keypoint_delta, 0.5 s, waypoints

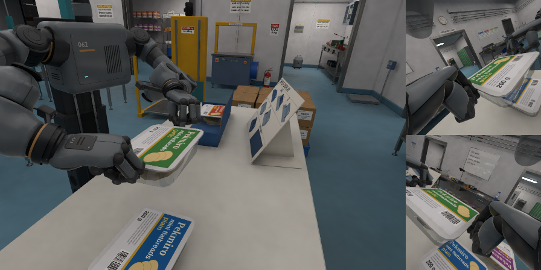R -126 260 371, 39 88 26, 92 -39 -5, 0, tips 24 44 81, 24 48 124, 6 44 75, -13 41 67. L -46 258 580, 11 87 -49, -61 45 66, 0, tips 24 -44 81, 23 -47 124, 6 -44 75, -13 -40 67. Base. Camera 476, 1 42 91, 100 -3 0

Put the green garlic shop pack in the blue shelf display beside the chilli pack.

R545475524501500500501500500t500501500i501508502m500500500r500499501 L538474513501501501501501501t501500500i501492502m500500500r500500500 B500500500
